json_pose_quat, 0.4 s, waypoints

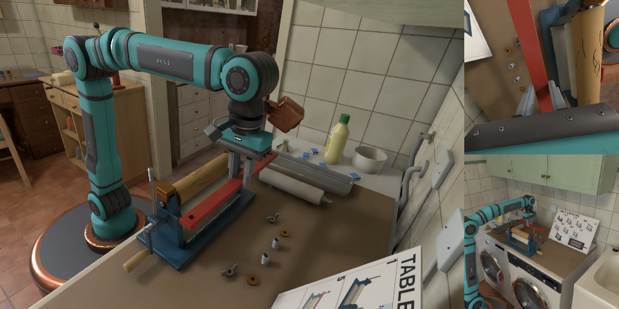R 617 -305 194, 0 0 -100, -87 49 1, 28. Base. Camera 626 -764 510, -6 87 -49, 99 10 7
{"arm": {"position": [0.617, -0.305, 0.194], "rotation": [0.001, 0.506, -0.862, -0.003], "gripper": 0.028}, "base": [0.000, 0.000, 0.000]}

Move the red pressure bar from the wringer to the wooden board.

{"arm": {"position": [0.625, -0.309, 0.074], "rotation": [0.000, 0.506, -0.862, -0.001], "gripper": 0.000}}
